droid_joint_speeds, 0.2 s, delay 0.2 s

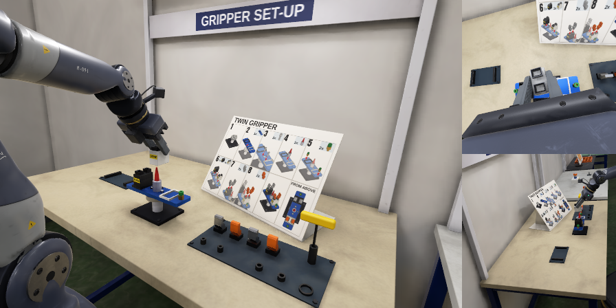R joints -21 -8 108 -12 41 19, 431 109 194, 63 9 -77, 14 -99 0, 29. Torso joints 406. Base. Camera -42 -423 373, 82 51 -26, 54 -84 5

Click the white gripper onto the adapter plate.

[0.10, 0.13, 0.38, -0.40, -0.52, 0.52, 1.00, 0.000, 0.000, 0.000, 0.00]
